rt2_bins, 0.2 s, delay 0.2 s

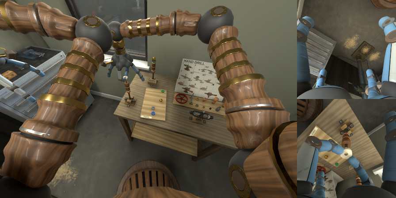R 695 91 278, 0 1 -100, 97 -26 0, 24, tips 0 -23 163, 120 0 176, 0 20 163, -123 0 175. L 490 533 427, 5 1 -100, -56 -83 -4, 195, tips 0 110 179, 110 0 179, 0 -110 179, -110 0 179. Camera 113 -6 761, 61 -7 -79, -10 -99 0

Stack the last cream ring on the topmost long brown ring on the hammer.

0 128 128 121 128 128 128 243 128 128 128 128 128 128 128 128 128 128 128 128 128 128 128 128 128 128 0 128 128 128 128 128 128 128 128 128 128 128 128
